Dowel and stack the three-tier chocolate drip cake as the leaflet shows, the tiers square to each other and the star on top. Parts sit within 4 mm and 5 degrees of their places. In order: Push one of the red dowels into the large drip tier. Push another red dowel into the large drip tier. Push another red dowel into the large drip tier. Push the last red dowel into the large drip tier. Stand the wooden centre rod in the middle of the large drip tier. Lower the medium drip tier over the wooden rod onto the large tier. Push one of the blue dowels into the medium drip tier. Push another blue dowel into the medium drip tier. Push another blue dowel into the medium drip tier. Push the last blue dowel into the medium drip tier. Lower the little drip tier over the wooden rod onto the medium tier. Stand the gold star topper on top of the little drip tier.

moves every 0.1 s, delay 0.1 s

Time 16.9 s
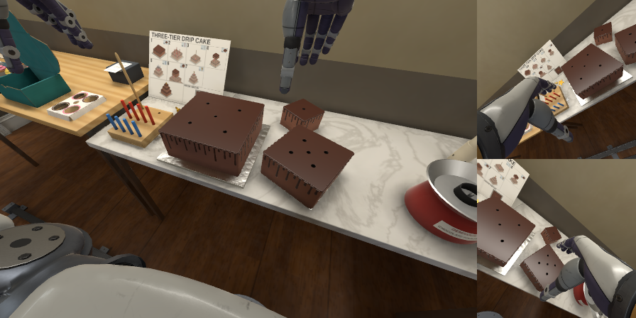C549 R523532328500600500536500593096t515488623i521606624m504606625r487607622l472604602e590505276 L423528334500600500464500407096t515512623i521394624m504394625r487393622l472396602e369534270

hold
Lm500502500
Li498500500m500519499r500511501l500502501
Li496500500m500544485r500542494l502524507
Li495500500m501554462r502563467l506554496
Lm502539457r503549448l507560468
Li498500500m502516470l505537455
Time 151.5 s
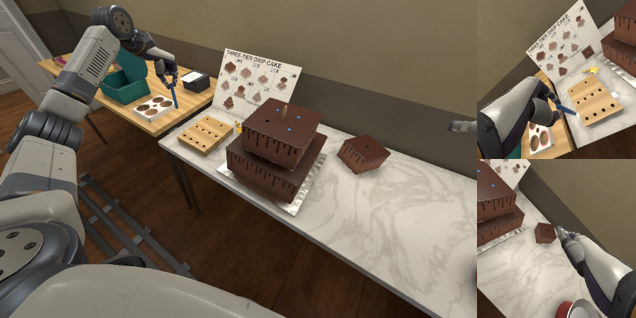C549 R611567305495600501532501595027t556604574i526639602m504653602r482645598l460623585e640543209 L442573408500600500442500418001t515465624i516443625m507456565r490459558l478459552e401564323

L534462486e513485511
L543474481e514493510
Ri500499500 L548486479e513499508
Ri500503496 L550495478
L550501478
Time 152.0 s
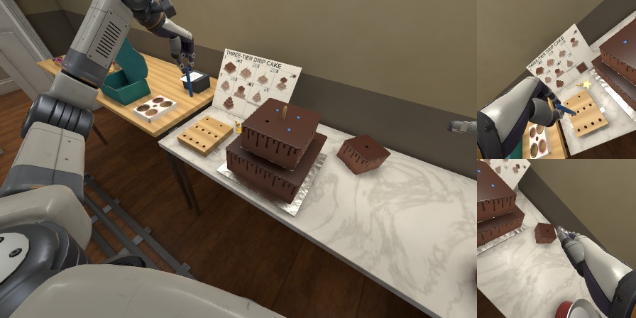C549 R611567305495600501532501595027t556604574i526639602m504653602r482645598l460623585e640543209 L465560399500600500443500418001t515465624i516443625m507455565r490458557l478459552e408560328

L551504478
L551504478
Ri500499500 L552504477
Ri501502497 L552504477
Ri501503496 L551504478
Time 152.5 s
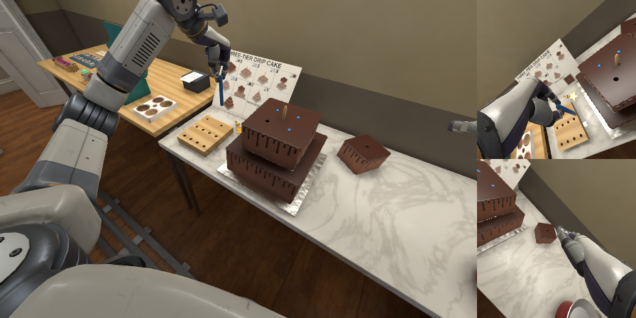C549 R611567305495600501532501595027t556604574i526639602m504653602r482645598l460623585e640543209 L492562386500600500442500418001t515465624i516443625m507455565r490458557l478459552e420563334

L551504477e530498510
L550504478
L550503478
Ri500503496 L543503480
L533503485
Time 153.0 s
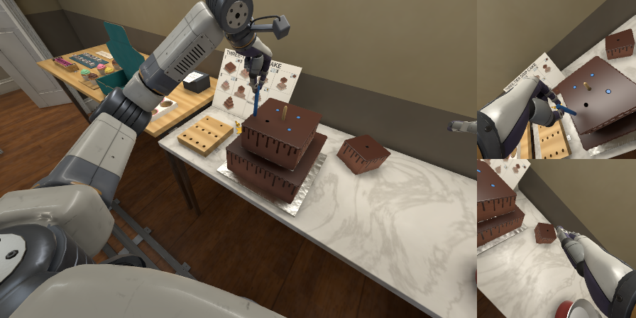C549 R611567305495600501532501595028t556604574i527640601m504653602r482645598l460623585e640543209 L519564375500600500442500418001t515465624i516443625m507455565r490458557l478459552e438562339

L521502491
hold
hold
L499500500
L500500500
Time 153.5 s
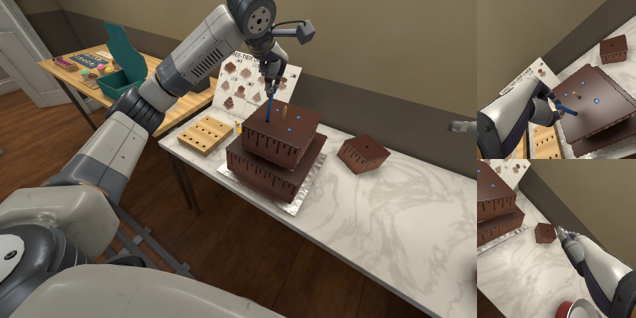C549 R611567305495600501532501595028t556604574i526640601m504653602r482645598l460623585e640543209 L524565372500600500442500418001t515465624i516443625m507455565r490458557l478459552e442562339

hold
L501500501
L500501502
hold
L500503500
L500506500
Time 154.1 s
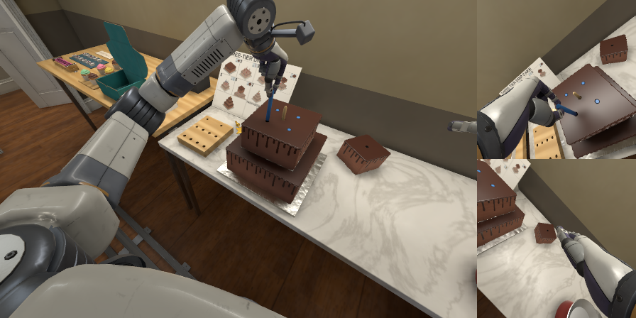C549 R611567305495600501532501595028t556604574i526640601m504653602r482645598l460623585e640543209 L524565373500600500442500418001t515465624i516443625m507455565r490458557l478459552e442563339

L500506500
hold
hold
hold
L499507499502500499500
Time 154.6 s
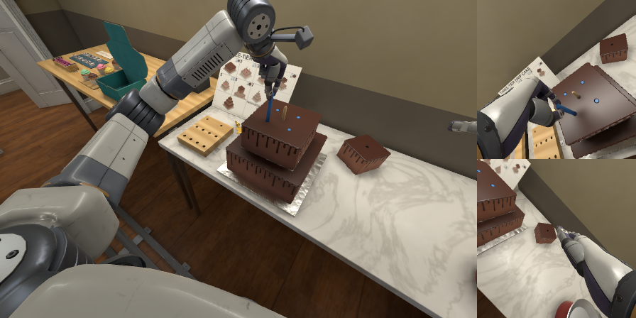C549 R611567305495600501532501595028t556604574i526640601m504653602r482645598l460623585e640543209 L525567373500600500442500418001t515465624i516443625m507455565r490458557l478459552e442563339

L498515497503500498500
L498524498
L499530500
L500532500
L500528500
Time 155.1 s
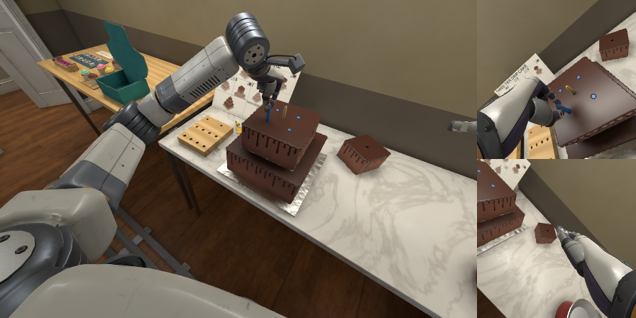C549 R611567305495600501532501595028t556604574i526640601m504653602r482645598l460623585e640543209 L524580372502600503442503418001t515465624i516443625m507455565r490458557l478459552e437572337

L500520500
L500513500
hold
L500502500
hold
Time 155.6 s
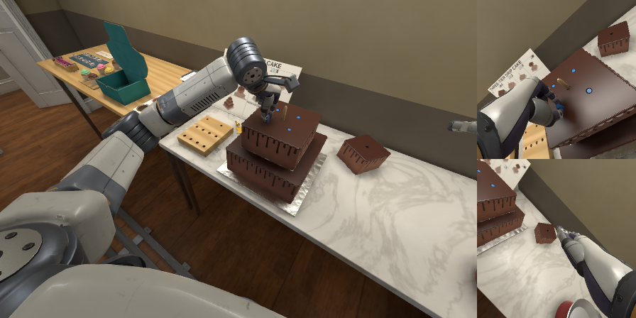C549 R611567305495600501532501595028t556604574i526641601m504653602r482645598l460623585e640543209 L524586372502600503442503418001t515465624i516443625m507455565r490458557l478459552e436575336

hold
Lt500497499i500503499
Lt500499500i500501500
Ri500499500 Lt500502500i500498500
Ri500503496 Lt500504500i500496500
Lt500506500i499492500m500500502r500500502l500500502
Lm500499504r500500503l500500503
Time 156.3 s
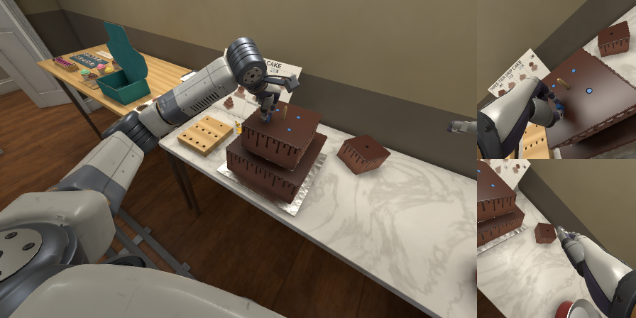C549 R611567305495600501532501595028t556604574i526639602m504653602r482645598l460623585e640543209 L524586372502600503442503418006t515469624i516439625m507455565r490458557l478459552e436575336

Li499496500m499501506r500500504l500500503
Lm499501505r500502506l500500503
L500494500m500500502r500502504l501502503
Ri500499500 L500482500m500500502r500501503l501502503e503487504
Ri501503496 L499469499m500500502r500500502
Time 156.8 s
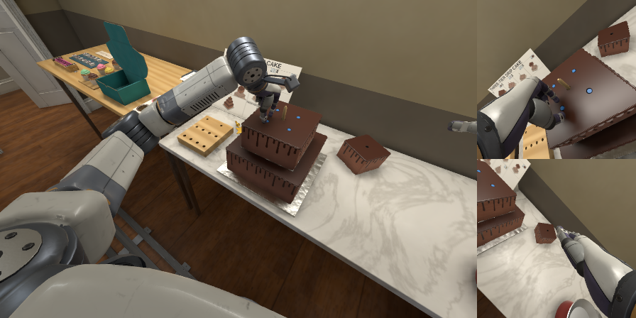C549 R611567305495600501532501595028t556604574i526641601m504653602r482645598l460623585e640543209 L524584372502600503442503418013t515472624i515434626m506456571r490460564l478460558e436573336

L495459499
L483462499500499500500m500500502l500500501
L465475500499496500500
L452487500499494500500
Ri500499500 L448492500499494500500
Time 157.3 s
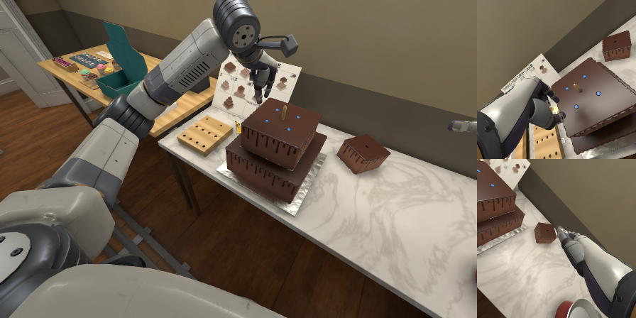C549 R611567305495600501532501595028t556604574i527641600m504653602r482645598l460623585e640543209 L513568372502600502446503416013t515473624i515434626m506456574r490460566l478461560e428566336

Ri500503496 L448493499499494501500
L449494499499494501500
L450494499499494501500e461496483
L450494500499494501500e462494481
Ri500499500 L449494500499494501500e463493479
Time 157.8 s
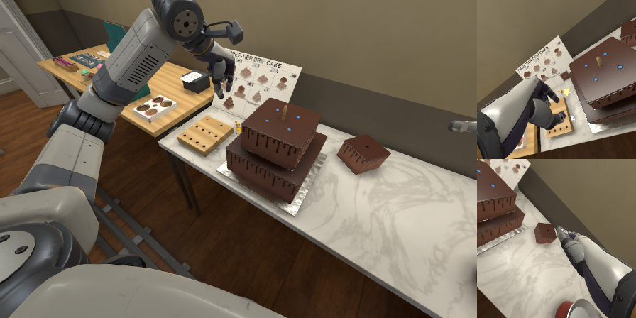C549 R611567305495600501532501595028t556604574i526641600m504653602r482645598l460623585e640543209 L485564371501600501456501410013t515473624i515434626m506456574r490460566l478461560e408564328

Ri500503496 L450494499499495500500
L458494499499495500500
L468496500500496501500
L481497500500498501500
Ri500499500 L492499500
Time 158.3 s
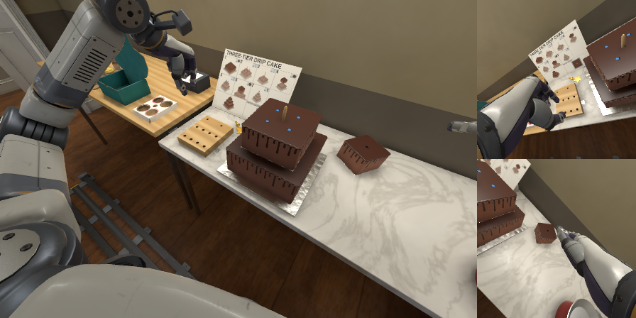C549 R611567305495600501532501595028t556604574i526641600m504653602r482645598l460623585e640543209 L463561371500600501464501407013t515473624i515434626m506456574r490460566l478461560e394562318

hold
Ri501503496
hold
Rt504498501i500505494
Rt524479509i499500498m500497502r500499501
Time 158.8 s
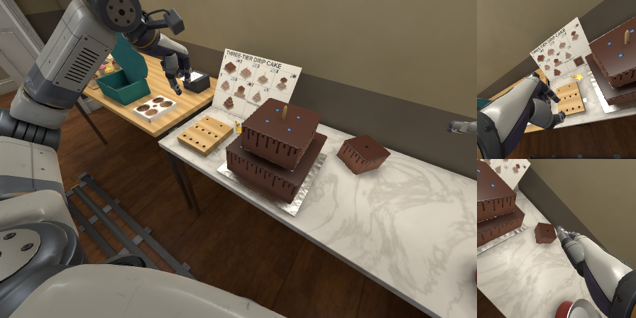C549 R611567305495600501532501595028t556604574i526640601m504653602r482645598l460623585e640543209 L462561371500600500464500407013t515473624i515434626m506456574r490460566l478461560e394562317

Rt529447525i497497501m500490505r502496503l502501500
Rt508416537i496494503m500484505r503494504l505501499
Rt464401531i496491504m500486502r504489505l508502499
Rt436415510m500488500r503493502l507501499
Rt448446494m500494500
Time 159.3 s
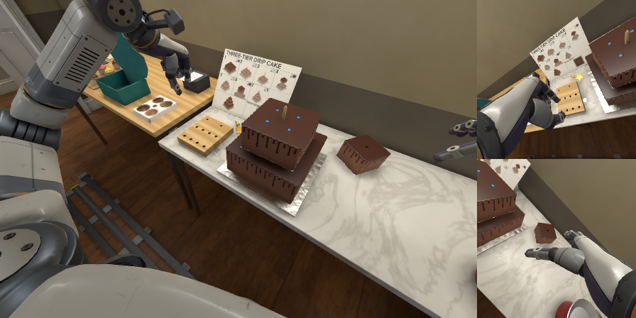C549 R611567305495600501532501595096t559503618i521631606m504635608r486634604l467624585e640543209 L462561371500600500464500407013t515473624i515434626m506456574r490460566l478461560e394562318

Rt470474488r501498501
Rt492489493
Rt495496496
Rt496499498r500499500
Rt497500499 B501505501
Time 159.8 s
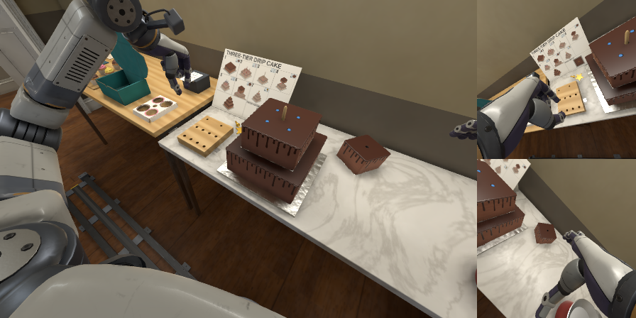C549 R611567305495600501532501595096t517463607i521630607m504631608r487631605l469625584e640543209 L462561371500600500464500407013t515473624i515434626m506456574r490460566l478461560e394562318

B504516505
B508531510
B511542514
B512546515
B511540513
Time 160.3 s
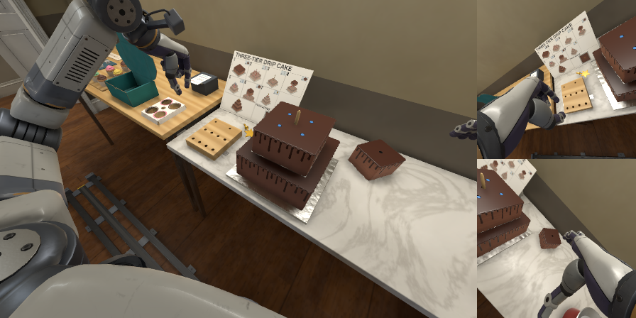C549 R611567305495600501532501595096t515464606i521630607m504631608r487631604l469625583e638543212 L462561371500600500464500407013t515473624i515434626m506456574r490460566l478461560e391562319

B508525509
B503508503
hold
hold
hold
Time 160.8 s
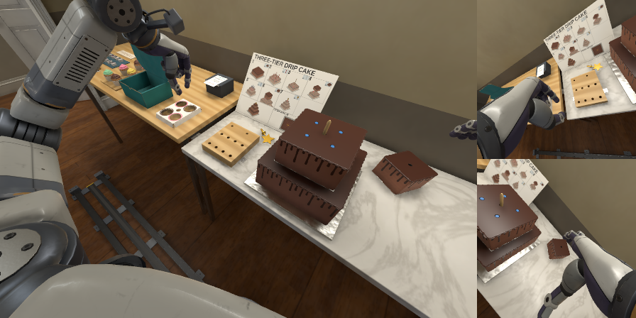C549 R611567305495600501532501595096t515464606i521630607m504631608r487631604l469625583e639543210 L462561371500600500464500407013t515473624i515434626m506456574r490460566l478461560e393562318

hold
hold
hold
hold
hold
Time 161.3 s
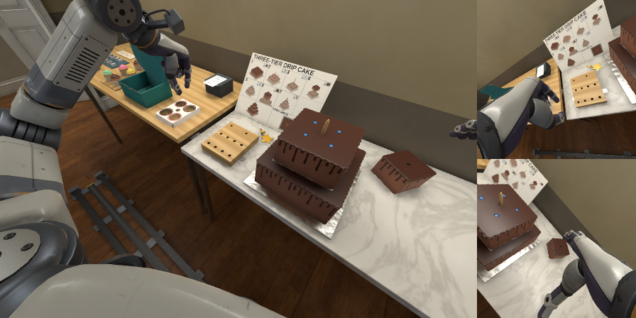C549 R611567305495600501532501595096t515464606i521630607m504631608r487631604l469625583e640543209 L462561371500600500464500407013t515473624i515434626m506456574r490460566l478461560e394562317

hold
R504506508500505500500
R511513515500510499500
R518519522499514499500
R522522526499517499500
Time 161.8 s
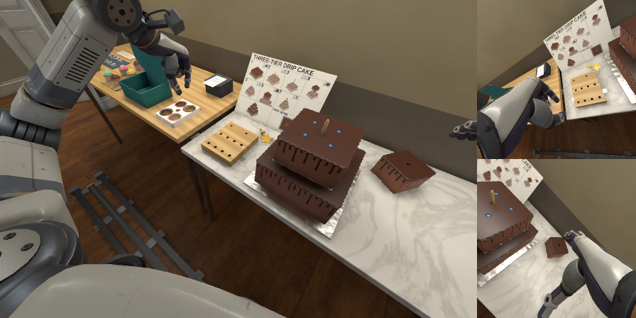C549 R614571310495600501541501591096t515464606i521630607m504631608r487631604l469625583e640543214 L462561371500600500464500407013t515473624i515434626m506456574r490460566l478461560e394562318

R523524528499518499500
R522524529500519499500
R523525529500519499500
R523524529500519498500
R523525529500519498500e494499532
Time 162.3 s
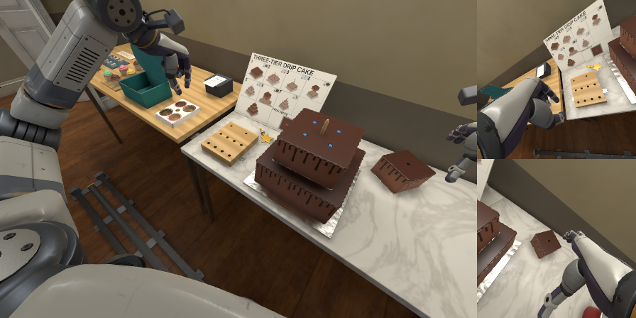C549 R626584325497600501569502572096t515464606i521630607m504631608r487631604l469625583e639544230 L462561371500600500464500407013t515473624i515434626m506456574r490460566l478461560e394562318

R522524529500519499500e492500534
R521523527500519499500
R520523525499519498500
R518521523499519498500
R517521521500518499500
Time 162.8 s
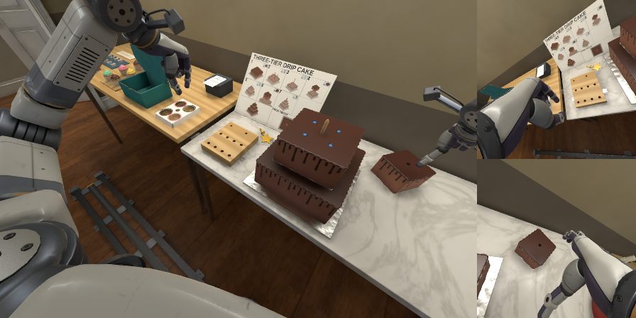C549 R638597340499600500590501543096t515464606i521630607m504631608r487631604l469625583e633546249 L462561371500600500464500407013t515473624i515434626m506456574r490460566l478461560e394562318

R519525523500512499500
R521531527
R522536528
R521537526
R517532521
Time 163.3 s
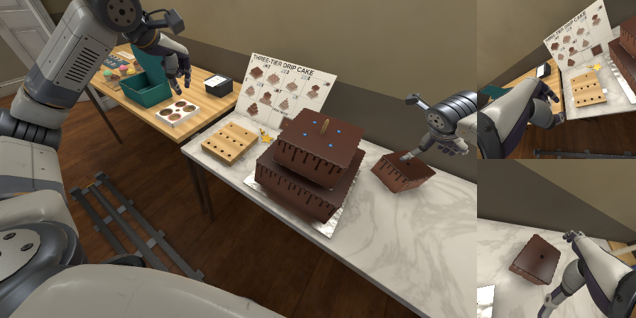C549 R649613353500600499596501529096t515464606i521630607m504631608r487631604l469625583e625554264 L462561371500600500464500407013t515473624i515434626m506456574r490460566l478461560e394562318

R512523515
R506512508
hold
hold
hold
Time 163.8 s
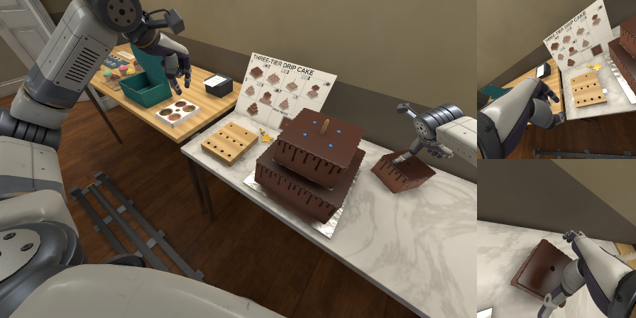C549 R653621359500600500596500529096t515464606i521630607m504631608r487631604l469625583e621558269 L462561371500600500464500407013t515473624i515434626m506456574r490460566l478461560e394562318

R500509500500501500500t500504504i500495504m500495504r500495505l501496504
R500518500500502500500t500505505i500495505
R499521500500502500500m500495504r500494505
R500519500500502500500t500503503i500496504m500495504r500494505
R500512500t500502502i500494504m500496504r500494504
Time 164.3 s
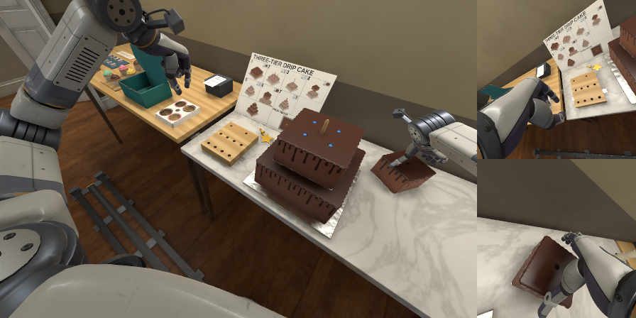C549 R653628358500600500596500527096t515468611i521625611m504625613r487625610l470621587e619562270 L462561371500600500464500407013t515473624i515434626m506456574r490460566l478461560e394562317

Rt500503502i500494505m500495504r500494504
Rt500503502i500494504m500495504r500494504l499504496
Rt500503502i500495504m500495504r500495503
Rt500503502i500494504m500495504r500495503
Rt500503502i500499500m500494503r500495503
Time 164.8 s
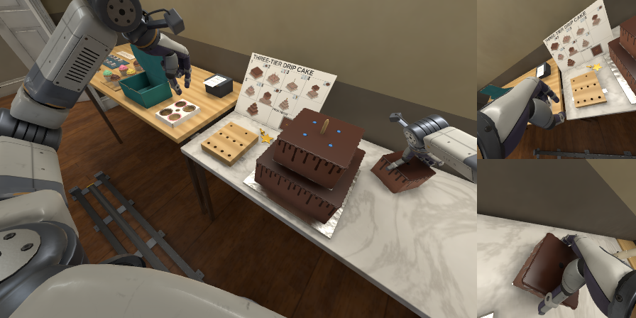C549 R653630359500600500596500526096t515473614i521618618m504617619r488616616l469625584e619563271 L462561371500600500464500407013t515473624i515434626m506456574r490460566l478461560e394562318

Rt501500500m500494503r500496503
Rt500498498m500494503r500496503
Rm500498501r500500499
Rt500508504i500496502r500497501
Rt501518508i500491504m500496500r500497501
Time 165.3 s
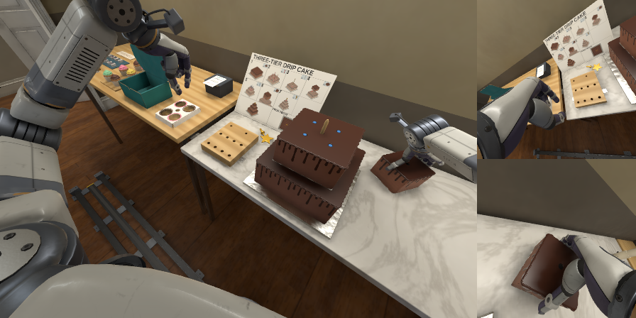C549 R653630358500600500596500526096t515473614i521616618m504612623r488612619l469625583e619563271 L462561371500600500464500407013t515473624i515434626m506456574r490460566l478461560e394562318

Rt501524509i500488505m500493501r500497501l500500501
Rt501520507m500492501r500495502
R500501500t501518506i500489504m500490502r500495502
Ri500489504r500495502l501498502
R500501500500500500500t500515504i500489504m500491502r500495502l501498502
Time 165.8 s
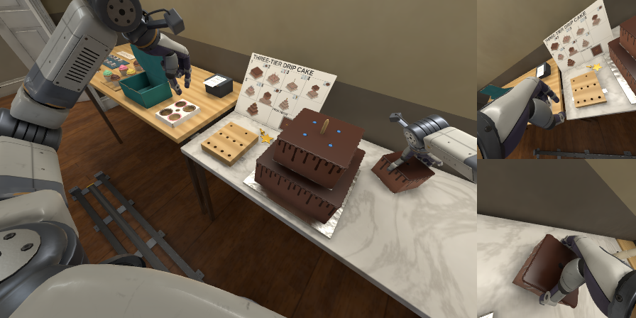C549 R653630358500600500596500526096t516484620i521609621m504607623r487608621l470623586e619563271 L462561371500600500464500407013t515473624i515434626m506456574r490460566l478461560e394562318

Rt500515504m500492502r500495501l501498502
Rt499515504i500491503m500492502r500494502l501498502
Rt499518504i500490504m500490503r500494501l500498502
Ri500490504m500491502r500494501l500498502
Rt500518503i500490503m500491501r500496501l500498502
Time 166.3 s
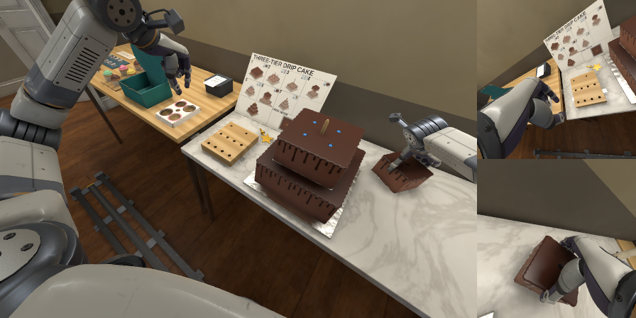C549 R653629359501600500596499526096t515487621i521605623m504602626r487602622l472616593e619563271 L462561371500600500464500407013t515473624i515434626m506456574r490460566l478461560e394562318

Rr500496501
Rt499517503l500499501
hold
Rt499521504i500489504m501490500l500499501
hold
Rl500499501
Rt500521504i500486503r500500499
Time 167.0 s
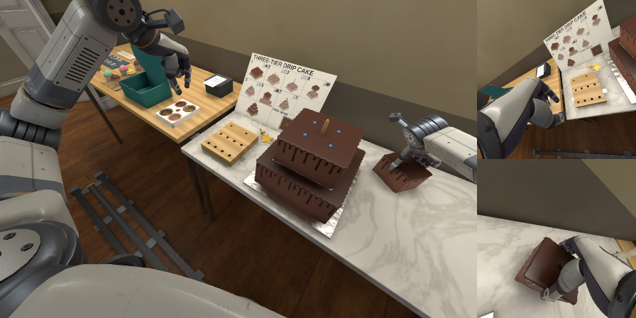C549 R653629359501600500596499526096t514489622i521604625m504598626r487599623l472614595e619562271 L462561371500600500464500407013t515473624i515434626m506456574r490460566l478461560e394562318

R501503501m500494500l500499501
R501502501r500500499
R501500500i500491502r500498500l500499501
R501499500
R501497500
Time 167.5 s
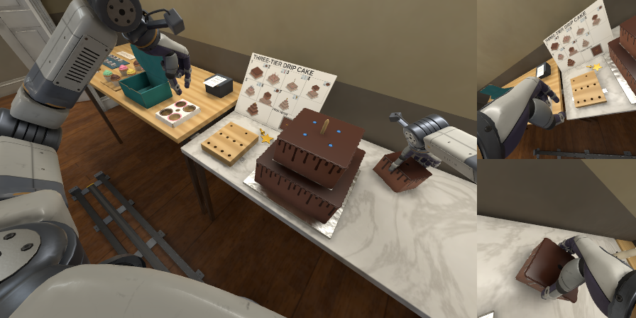C549 R653629358500600500596500526092t514492624i521601626m504597626r487598622l472613596e619562270 L462561371500600500464500407013t515473624i515434626m506456574r490460566l478461560e394562318

R500493500t502518503m500492501r500497500
R500488501
R500483501
R500479500
R499476499r500497501
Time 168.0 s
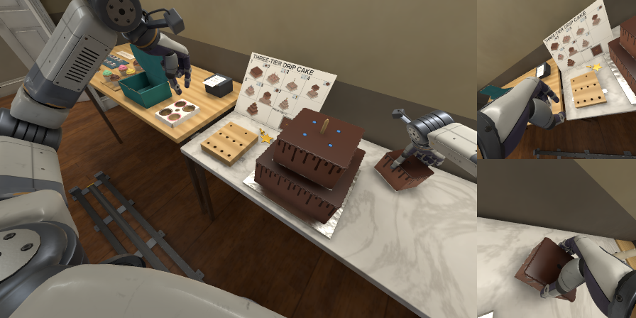C549 R653625358500600500596500526092t516492624i521601626m504597627r487597622l472612597e620559269 L462561371500600500464500407013t515473624i515434626m506456574r490460566l478461560e393562317

R500479499
R500484500
R499491500
hold
hold
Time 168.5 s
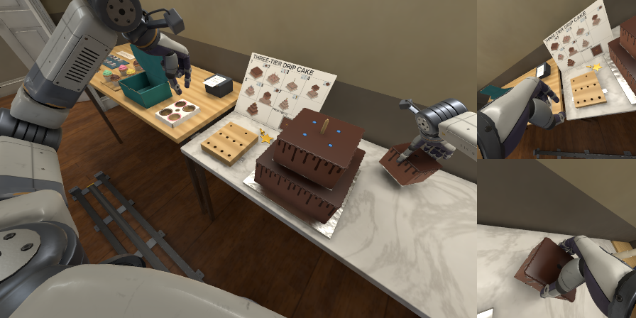C549 R653618358500600500596500526092t516492624i521601626m504597627r487597622l471612597e620557269 L462561371500600500464500407013t515473624i515434626m506456574r490460566l478461560e393562317

Rt499517503i500491503
hold
R499497499
R499496499t499519503i500491502m500494500
hold
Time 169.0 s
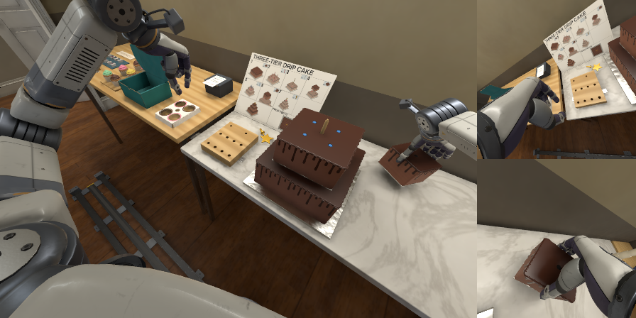C549 R653618358500600500596500526093t515490623i521602626m504595627r487596623l471612597e621556269 L462561371500600500464500407013t515473624i515434626m506456574r490460566l478461560e393562317

hold
hold
R494486500500499500500
R488473500500498500500
R483460500500497500500i499493502m500496500
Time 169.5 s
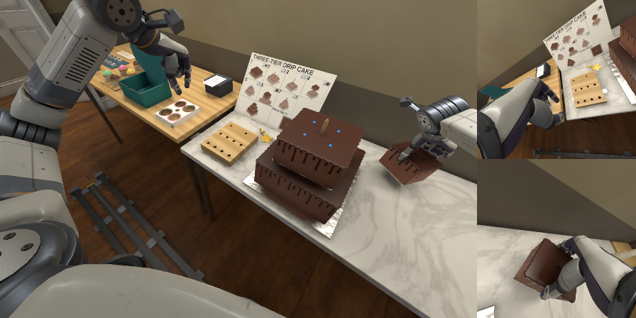C549 R650613358500600500596500528093t515490623i521602625m504595627r487595623l471612597e621554268 L462561371500600500464500407013t515473624i515434626m506456574r490460566l478461560e393562317

R479452499500496500500
R477447500500495500500
R476446501499495500500
R475447501499495501500
R472447501499494501500
